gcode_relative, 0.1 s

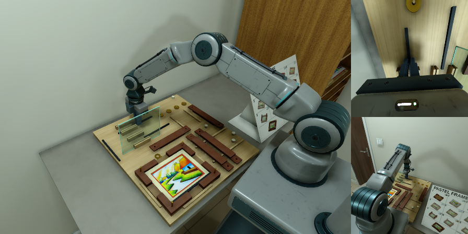R 707 103 33, 0 0 -100, -100 10 0, 6. Base. Camera 61 612 731, 49 -60 -63, -75 -66 4

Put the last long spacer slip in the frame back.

G91 G1 X-0.9 Y0.3 Z8.0 A0.0 B0.0 C0.0 S0.0
